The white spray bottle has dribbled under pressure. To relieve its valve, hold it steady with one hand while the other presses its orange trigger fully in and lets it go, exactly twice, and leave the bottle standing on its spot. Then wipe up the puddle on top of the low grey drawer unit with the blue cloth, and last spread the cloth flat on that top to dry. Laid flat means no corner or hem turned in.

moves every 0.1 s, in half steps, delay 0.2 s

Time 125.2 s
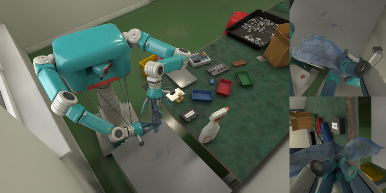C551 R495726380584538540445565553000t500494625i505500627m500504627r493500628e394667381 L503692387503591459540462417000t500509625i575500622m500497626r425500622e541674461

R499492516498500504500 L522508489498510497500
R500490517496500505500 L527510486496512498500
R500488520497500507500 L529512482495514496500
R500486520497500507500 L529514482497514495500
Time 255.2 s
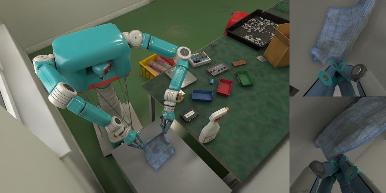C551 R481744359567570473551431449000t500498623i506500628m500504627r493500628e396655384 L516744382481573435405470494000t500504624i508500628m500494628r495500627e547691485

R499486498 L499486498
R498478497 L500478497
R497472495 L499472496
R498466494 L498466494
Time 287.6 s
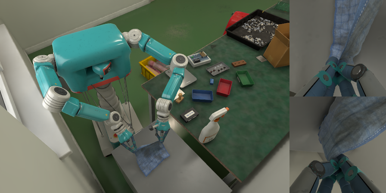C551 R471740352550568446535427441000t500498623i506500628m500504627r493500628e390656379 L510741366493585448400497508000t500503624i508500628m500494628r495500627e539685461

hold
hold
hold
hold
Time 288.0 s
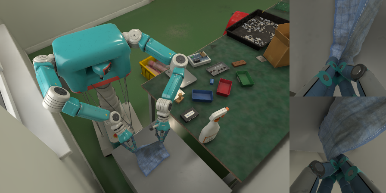C551 R471740352550568446535427441000t500498623i506500628m500504627r493500628e390656379 L510741366493585448400497508000t500503624i508500628m500494628r495500627e539685461

hold
hold
hold
hold
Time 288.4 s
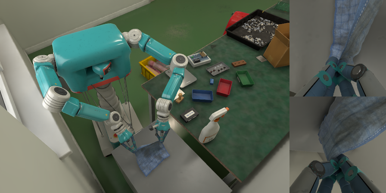C551 R471740352550568446535427441000t500498623i506500628m500504627r493500628e390656379 L510741366493585448400497508000t500503624i508500628m500494628r495500627e539685461

hold
hold
hold
hold
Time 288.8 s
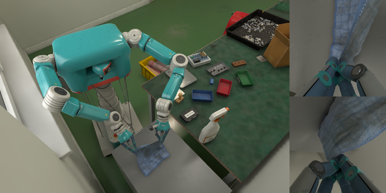C551 R471740352550567446535427441000t500498623i506500628m500504627r493500628e390656379 L510741366493585448400497508000t500503624i508500628m500494628r495500627e539685461

hold
hold
hold
hold
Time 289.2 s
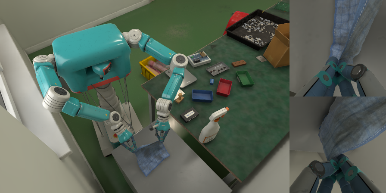C551 R471740352550567446535427441000t500498623i506500628m500504627r493500628e390656379 L510741366493585448400497508000t500504624i508500628m500494628r495500627e539685461

hold
hold
hold
hold
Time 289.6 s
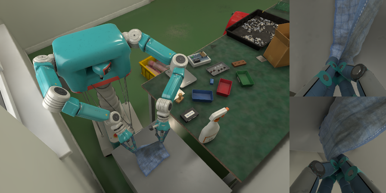C551 R471740352550568446535427441000t500498623i506500628m500504627r493500628e390656379 L510741366493585448400497508000t500504624i508500628m500494628r495500627e539685461

hold
hold
hold
hold
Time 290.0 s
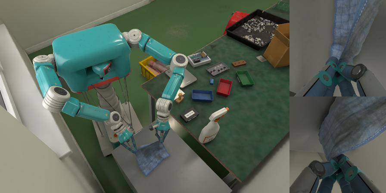C551 R471740352550567446535427441000t500498623i506500628m500504627r493500628e390656379 L510741366493585448400497508000t500504624i508500628m500494628r495500627e539685461

hold
hold
hold
hold
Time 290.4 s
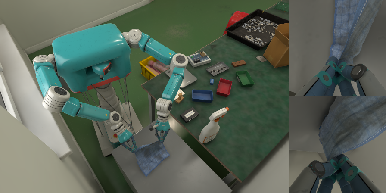C551 R471740352550567446535427441000t500498623i506500628m500504627r493500628e390656379 L510741366493585448400497508000t500504624i508500628m500494628r495500627e539685461

hold
hold
hold
hold
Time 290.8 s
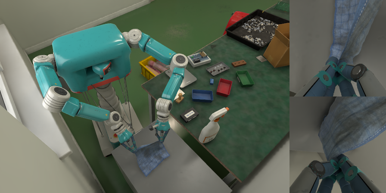C551 R471740352550568446535427441000t500498623i506500628m500504627r493500628e390656379 L510741366493585448400497508000t500504624i508500628m500494628r495500627e539685461

hold
hold
hold
hold
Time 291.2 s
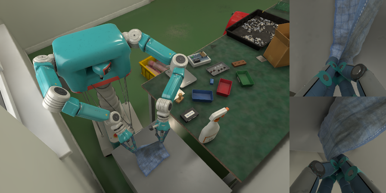C551 R471740352550568446535427441000t500498623i506500628m500504627r493500628e390656379 L510741366493585448400497508000t500504624i508500628m500494628r495500627e539685461

hold
hold
hold
hold
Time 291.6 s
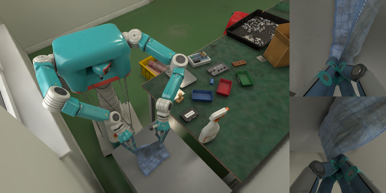C551 R471740352550568446535427441000t500498623i506500628m500504627r493500628e390656379 L510741366493585448400497508000t500504624i508500628m500494628r495500627e539685461

hold
hold
hold
hold
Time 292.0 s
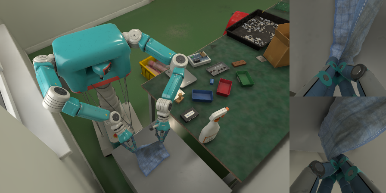C551 R471740352550568446535427441000t500498623i506500628m500504627r493500628e390656379 L510741366493585448400497508000t500504624i508500628m500494628r495500627e539685461

hold
hold
hold
hold
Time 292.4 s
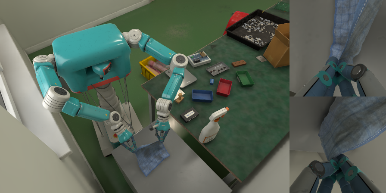C551 R471740352550568446535427441000t500498623i506500628m500504627r493500628e390656379 L510741366493585448400497508000t500504624i508500628m500494628r495500627e539685461

hold
hold
hold
hold
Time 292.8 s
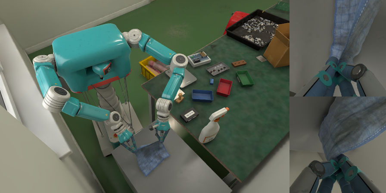C551 R471740352550568446535427441000t500498623i506500628m500504627r493500628e390656379 L510741366493585448400497508000t500504624i508500628m500494628r495500627e539685461

hold
hold
hold
hold
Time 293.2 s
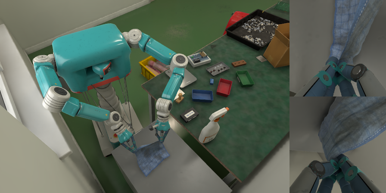C551 R471740352550568446535427441000t500498623i506500628m500504627r493500628e390656379 L510741366493585448400497508000t500504624i508500628m500494628r495500627e539685461

hold
hold
hold
hold
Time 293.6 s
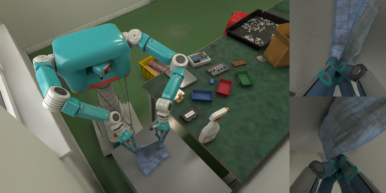C551 R471740352550568446535427441000t500498623i506500628m500504627r493500628e390656379 L510741366493585448400497508000t500504624i508500628m500494628r495500627e539685461

hold
hold
hold
hold
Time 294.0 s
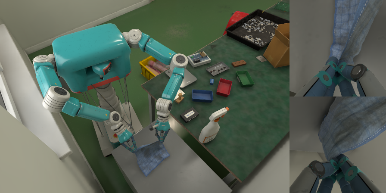C551 R471740352550567446535427441000t500498623i506500628m500504627r493500628e390656379 L510741366493585448400497508000t500504624i508500628m500494628r495500627e539685461

hold
hold
hold
R495500503e504498502 L496500505
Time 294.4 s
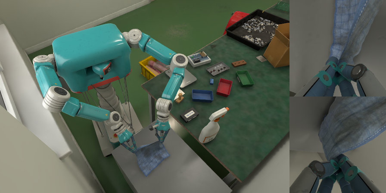C551 R471740352550568446535427441000t500498623i506500628m500504627r493500628e390656379 L510741366493585448400497508000t500504624i508500628m500494628r495500627e539685461

R493504507501502502500 L495504511500498500500
R492510513502502503500 L491508519
R488514518501502504500 L485512523500498500500
R483522522501502504500 L480518531500496500500
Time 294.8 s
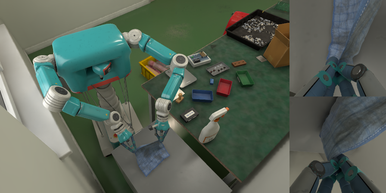C551 R470741353549568446535428440000t500498623i506500628m500504627r493500628e390656380 L509742368493585448400497507000t500504624i508500628m500494628r495500627e539686463

R483524524503502505500 L478522535500496503500
R483524527503502505500 L478524535
R483526527502502506500 L478524535501496502500
R483526524502502506500e512512506 L477524533
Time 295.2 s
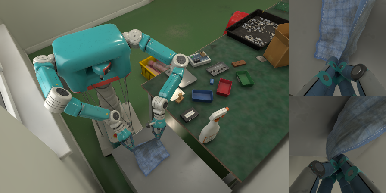C551 R466747358546571447537430438000t500498623i506500628m500504627r493500628e391658380 L504747375494585448400496505000t500504624i508500628m500494628r495500627e540690466

R483526524502502506500 L479524532498498501500
R483526522501504504500 L480526531498498501500
R485528520502504503500 L481526528501496502500
R487526519502502503500 L481528526501496502500
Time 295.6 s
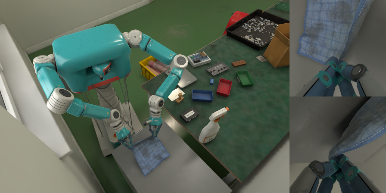C551 R463754363541574446538433437000t500498623i506500628m500504627r493500628e392662381 L500754382494585447400495502000t500503624i508500628m500494628r495500627e541694470

R487526519502502506500 L483528524
R487526519 L484528526498498501500
R488526518501502504500e510520507 L483528524
R488524518502502503500e510516507 L485524520500498500500
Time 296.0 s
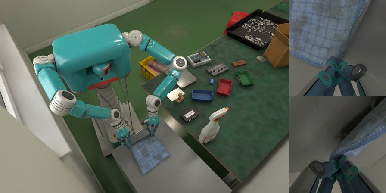C551 R460761367538576447539435435000t500498623i506500628m500504627r493500628e393666381 L496761387495585447400494500000t500503624i508500628m500494628r495500627e540699473

R490520514502502503500 L488520518
R493514510 L490514514500498500500
R496508508 L493508510
L496502505
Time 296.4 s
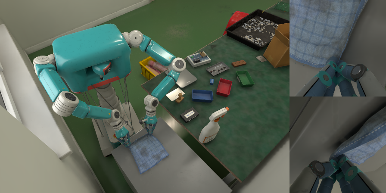C551 R458766370536577448540437434000t500498623i506500628m500504627r493500628e395669382 L494766391496585447400494498000t500503624i508500628m500494628r495500627e539703475

hold
R498496501
hold
hold
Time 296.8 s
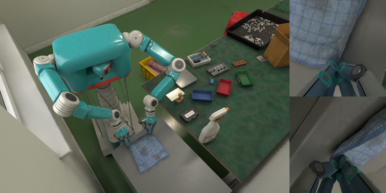C551 R457766371536577448540437434000t500498623i506500628m500504627r493500628e395670382 L493767391496585447400494498000t500503624i508500628m500494628r495500627e539704475

Lr548500455
hold
hold
hold
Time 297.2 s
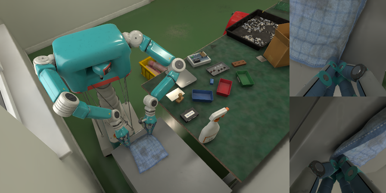C551 R457766371536577448540437434000t500498623i506500628m500504627r493500628e395670382 L493767391496585447400494498000t500503624i508500628m500494628r495500627e539704475

hold
hold
hold
hold
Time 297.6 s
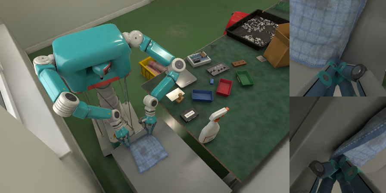C551 R457766371536577448540437434000t500498623i506500628m500504627r493500628e395670382 L493767391496585447400494498000t500503624i508500628m500494628r495500627e539704475

hold
hold
hold
hold
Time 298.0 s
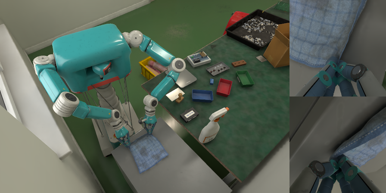C551 R457766371536577448540437434000t500498623i506500628m500504627r493500628e395670382 L493767391496585447400494498000t500503624i508500628m500494628r495500627e539704475

hold
hold
hold
hold
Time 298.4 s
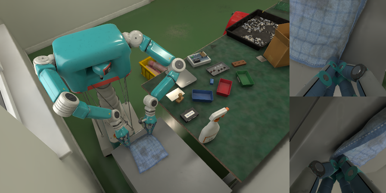C551 R457766371536577448540437434000t500498623i506500628m500504627r493500628e395670382 L493767391496585447400494498000t500503624i508500628m500494628r495500627e539704475

hold
hold
hold
hold
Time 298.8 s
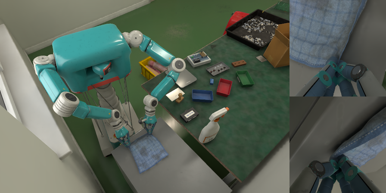C551 R457766371536577448540437434000t500498623i506500628m500504627r493500628e395670382 L493767391496585447400494498000t500503624i508500628m500494628r495500627e539704475

hold
hold
hold
hold
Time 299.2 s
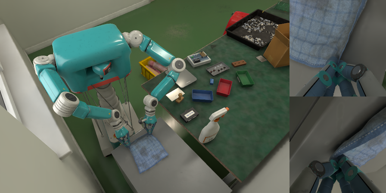C551 R457766371536577448540437434000t500498623i506500628m500504627r493500628e395670382 L493767391496585447400494498000t500503624i508500628m500494628r495500627e539704475

hold
hold
hold
hold
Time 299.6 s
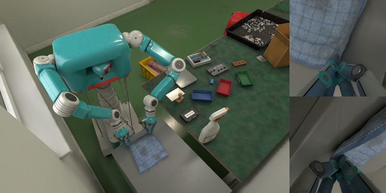C551 R457766371536577448540437434000t500498623i506500628m500504627r493500628e395670382 L493767391496585447400494498000t500503624i508500628m500494628r495500627e539704475

hold
hold
hold
hold
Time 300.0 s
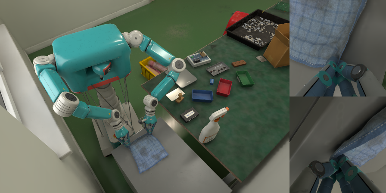C551 R457766371536577448540437434000t500498623i506500628m500504627r493500628e395670382 L493767391496585447400494498000t500503624i508500628m500494628r495500627e539704475

hold
hold
hold
hold
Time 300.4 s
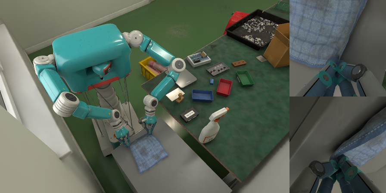C551 R457766371536577448540437434000t500498623i506500628m500504627r493500628e395670382 L493767391496585447400494498000t500503624i508500628m500494628r495500627e539704475

Rt500525480i457500462m500457462r543500462 Lt500474479i452500460m500545462r544500462
Rt500509491i475500481m500475482r523500483 Lt500490490i471500479m500527480r526500480
Rt500488500i500500494m500500493r498500495 Lt500508498i496500492m500502493r501500493
Rt500484501i515500497m500516498r488500496 Lt500515500i513500497m500486497r485500498
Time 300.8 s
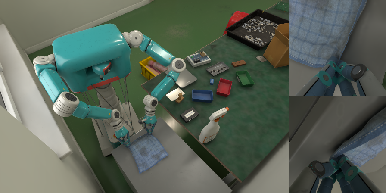C551 R457766371536577448540437434000t500498622i507500627m500505627r493500627e395670382 L493767391496585447400494498000t500504623i508500628m500494628r495500627e539704475

Rt500482502i513500498m500521498r487500495 Lt500516501i514500495m500482497r484500499
Rt500487501i509500498m500513499 Lt500513502i513500495m500484496r489500499
Rt500496500m500505499r495500500 Lt500504500i505500498m500494498
Rt500501500i501500499r499500501 Lt500499500i500500501m500501500
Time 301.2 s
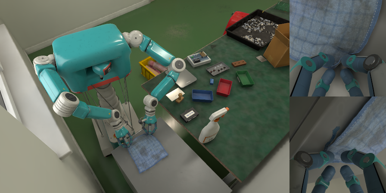C551 R457766371536577448540437434026t500480623i518500624m500519623r481500622e395670382 L493767391496585447400494498028t500520623i520500622m500479622r482500624e539704475

Rm500499500 Lr500500499
L500496503i498500501
R497498502 L499496506
R495498503 L497498507
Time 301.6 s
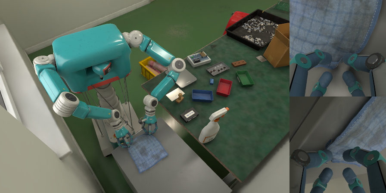C551 R457766371536577448540437434024t500481623i518500623m500519623r481500623e395670382 L493767391496585447400494498024t500519623i519500623m500481623r482500623e539704475

R493496505 L497498507
R493496505 L497498507
R495496506 L497496507
R495498506 L497496507
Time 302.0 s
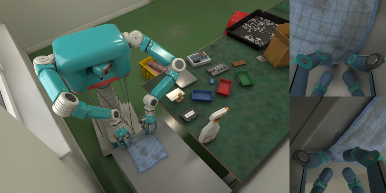C551 R456766371536577448540437434024t500482623i518500623m500518623r481500623e394670382 L493767393496585447400494498024t500518623i519500623m500481623r482500623e539704476

R495498503 L497496507
hold
hold
L500498500
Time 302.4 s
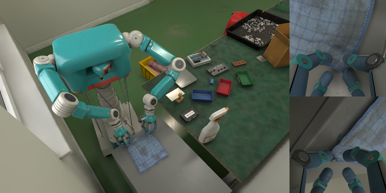C551 R456766372536577448540437434024t500482623i518500623m500518623r481500623e394670382 L493767394496585447400494498024t500518623i519500623m500481623r482500623e539704477

hold
hold
hold
R500496500
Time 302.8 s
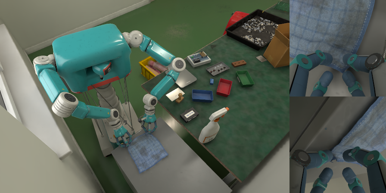C551 R455766372536577448540437434024t500482623i518500623m500518623r481500623e394670381 L493767394496585447400494498024t500518623i519500623m500481623r482500623e539704477

hold
hold
hold
hold
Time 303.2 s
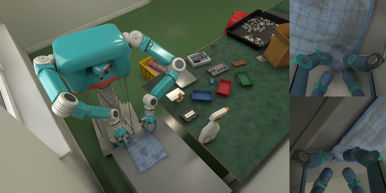C551 R456766372536577448540437434024t500482623i518500623m500518623r481500623e394670381 L493767394496585447400494498024t500518623i519500623m500481623r482500623e539704477

hold
hold
hold
hold
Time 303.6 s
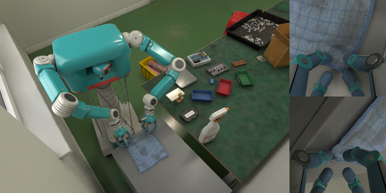C551 R456766372536577448540437434024t500482623i518500623m500518623r481500623e394670381 L493767394496585447400494498024t500518623i519500623m500481623r482500623e539704477

hold
hold
hold
hold
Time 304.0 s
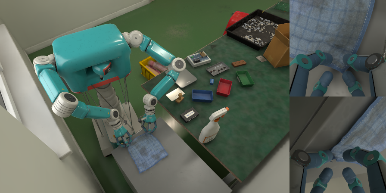C551 R456766372536577448540437434024t500482623i518500623m500518623r481500623e394670381 L493767394496585447400494498024t500518623i519500623m500481623r482500623e539704477

hold
hold
hold
hold
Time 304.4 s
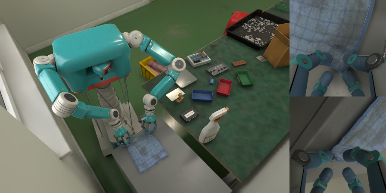C551 R456766372536577448540437434024t500482623i518500623m500518623r481500623e394670381 L493767394496585447400494498024t500518623i519500623m500481623r482500623e539704477

hold
hold
hold
hold
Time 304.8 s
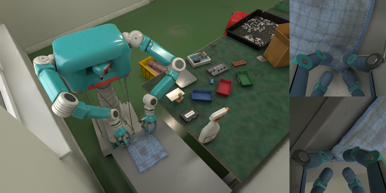C551 R456766372536577448540437434024t500482623i518500623m500518623r481500623e394670381 L493767394496585447400494498024t500518623i519500623m500481623r482500623e539704477

hold
hold
hold
R499498498502500503500 L500492503
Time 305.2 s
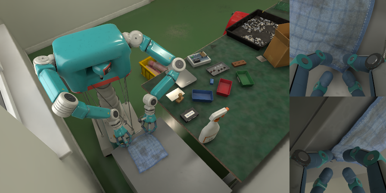C551 R456766372536577448540437434024t500482623i518500623m500518623r481500623e394670381 L493767394496585447400494498024t500518623i519500623m500481623r482500623e539704477

R498496497506502508500t500497500i503500500m500503500r498500500 L502486506
R498496494511502512500 L504476509
R500498493516504516500t500496500i504500500m500504500r496500500 L507466513t500505500i504500500m500496500r495500500
R497496490520506520500t500496500i504500500m500504500r495500500e514482510 L512458516501500502500t500508500i508500500m500492500r492500500
